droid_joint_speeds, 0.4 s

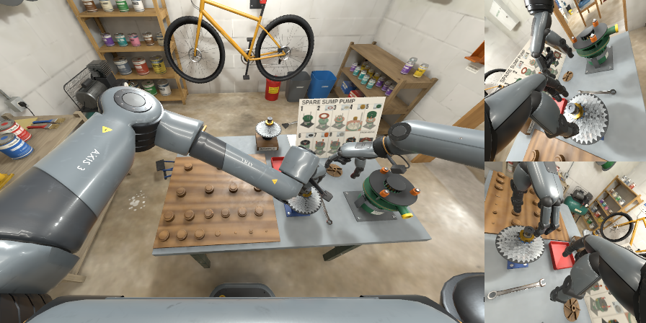R joints 58 100 -77 112 123 -36 -46, 504 -358 208, 0 -1 -100, 61 79 -1, 50, tips 16 1 124, 28 91 125, 6 44 75, -13 40 66. L joints 92 19 -101 103 43 -47 79, 439 -225 201, 1 0 -100, -66 75 0, 62, tips 17 -8 124, 27 -86 125, 6 -86 125, -13 -40 66. Torso joints 798. Base. Head 0 50. Camera 127 -2 708, 64 0 -77, 0 -100 0

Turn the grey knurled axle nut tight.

[-0.01, 0.00, 0.00, -0.01, 0.02, 0.00, -0.03, 0.48, 0.000, 0.000, 0.000, 0.000, 0.000, 0.000, 0.000, 0.000, 0.000, 0.000, 0.000, 0.000, -0.03, 0.44, 0.01, 0.70, -0.23, -0.42, 0.44, 0.19, 0.000, 0.000, 0.000, 0.000, 0.000, 0.000, 0.000, -0.003, 0.000, 0.000, 0.000, 0.000, 0.000, 0.000, 0.000, 0.000, 0.00, 0.00]
